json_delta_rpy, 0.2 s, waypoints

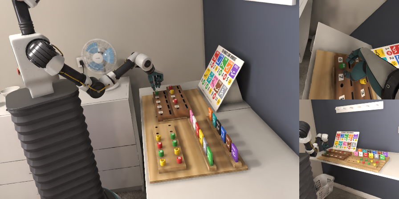R 610 -84 991, 5 -7 -100, 82 57 0, 32, tips 15 23 124, 24 70 125, 6 70 125, -10 40 60, -22 39 55. Base. Camera -94 -1455 1574, 39 83 -39, 87 -47 -12

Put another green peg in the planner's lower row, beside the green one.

{"arm": {"position": {"x": -15.6, "y": -39.2, "z": 27.6}, "rotation": {"roll": 0.2, "pitch": 0.6, "yaw": 0.0}, "grip": 0.32, "thumb": {"thumb_x": 0.1, "thumb_y": 0.2, "thumb_z": 0.1}, "index": {"index_x": 0.1, "index_y": -0.4, "index_z": 0.0}, "middle": {"middle_x": -0.1, "middle_y": -0.6, "middle_z": -0.2}, "ring": {"ring_x": 0.0, "ring_y": 0.0, "ring_z": 4.5}, "little": {"little_x": -0.1, "little_y": 0.3, "little_z": 1.4}}, "base": {"forward": 0.1, "left": 0.0, "turn_left": 0.0}}
